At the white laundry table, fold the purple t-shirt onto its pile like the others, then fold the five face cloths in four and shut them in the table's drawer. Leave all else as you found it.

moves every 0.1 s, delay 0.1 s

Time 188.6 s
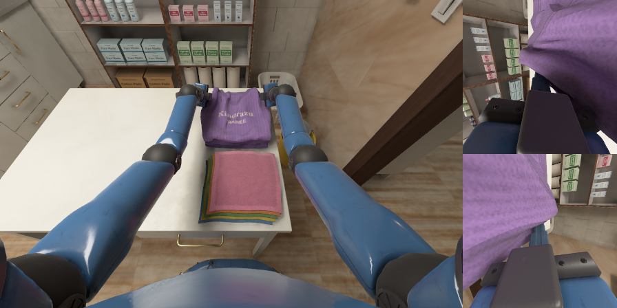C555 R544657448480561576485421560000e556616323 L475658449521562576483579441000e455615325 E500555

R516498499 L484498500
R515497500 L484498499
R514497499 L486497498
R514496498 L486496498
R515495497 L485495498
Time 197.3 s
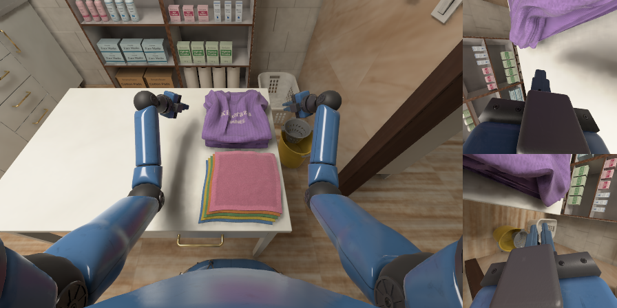C555 R564650419465565568470424558010e568636305 L454650421537565567468576443000e441637306 E500555

R499504508505499503500 L502504510505501497500
R498505509506499503508 L503504512506501496519
R498505511507499503500 L503505513506501496500
R498506511507499504508 L503505514507501496521
R499507512507500504500 L504505515507500496500
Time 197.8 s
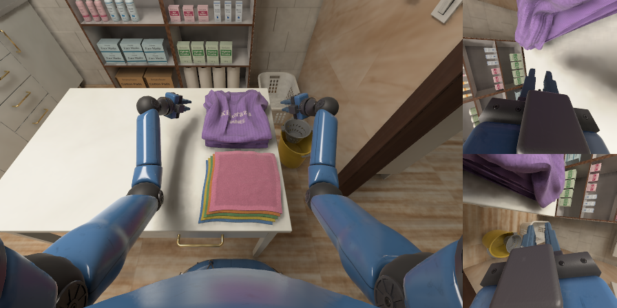C555 R563653425460555574474416548030e569636305 L456653428542555572473584453028e441636307 E500555

R499507512507500504507 L505506515507500497506
R498506513506499504500 L505505515507501497500
R497506513506499503505 L505505515506501496505
R497506512506499503500 L505505515505500497500
R496506511505499502500 L505504514505500498500
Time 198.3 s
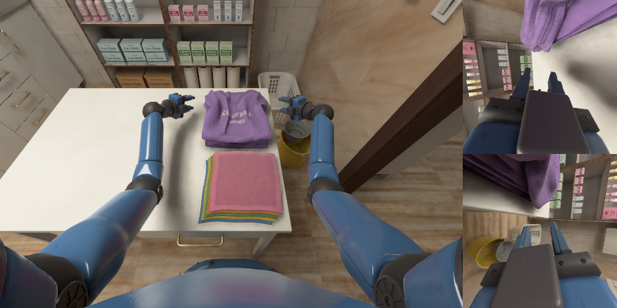C555 R562657432456543579479410537042e570633308 L459656436546543578478590463039e441632311 E500555

R497505510503500502500 L506504512504501498500
R497505509 L506503511
R495504509 L508503510
R492504508501500500503 L510502509
R490503508 L512502508
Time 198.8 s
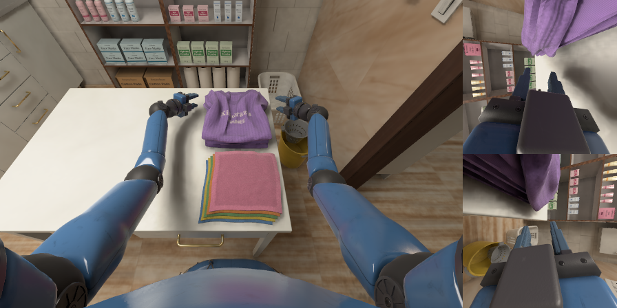C555 R559660437455539580481408534042e569628312 L463658442547539579480592466039e442626317 E500555

R489504508 L513501507
R489502507 L513500506
R489502505500500500503 L512501505
R491500504 L510500504
R492499504 L508498503
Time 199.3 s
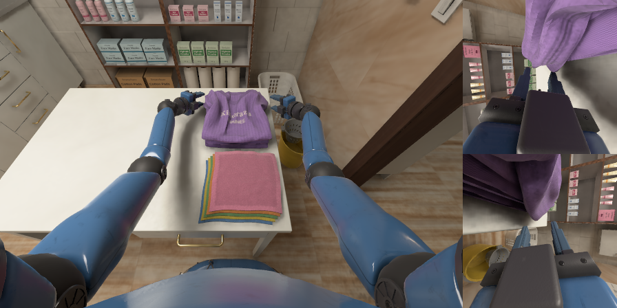C555 R554661441455539580481408534045e567625316 L470659446547539579480592466039e445622321 E500555

R492499504 L507497503
R493498503 L507496502
R494498503 L507495502
R494498503 L506496501
R496498502 L505497501
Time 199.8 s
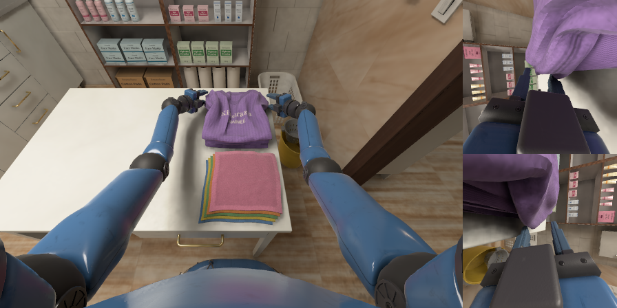C555 R550661443455539580481408534045e566622318 L473657447547540579480592466039e447620322 E500555

R498499500 L503498501
L501498500
R499500500
hold
hold
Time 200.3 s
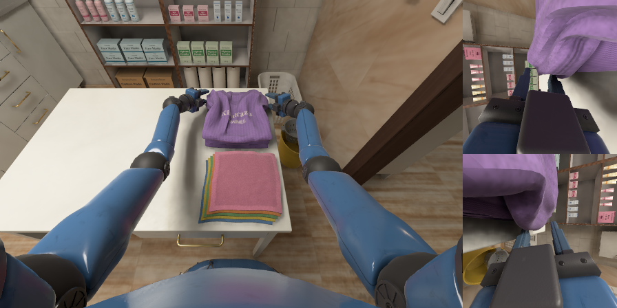C555 R549661443455539580481408534045e565622319 L474657447547540579480592466039e447620322 E500555

hold
hold
R500499500 L502499498
R499499500 L504498496
R498499501 L504498495
R498499501500500500494 L505499496500500500496
